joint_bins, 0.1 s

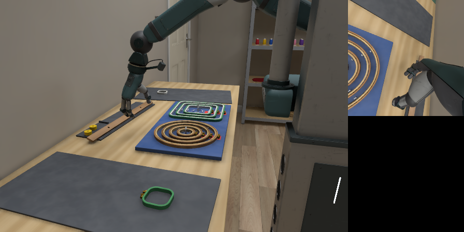R joints -96 54 70 43 -54, 7 631 100, 50 -11 -86, -71 52 -48, 68, tips 15 5 124, 21 89 125, 4 88 125. Torso joints 649. Base. Camera -848 259 400, 91 26 -34, 27 -96 0

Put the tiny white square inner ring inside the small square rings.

129 128 129 118 147 183 128 128 128 128 128 128 128 128 128 128 128 128 128
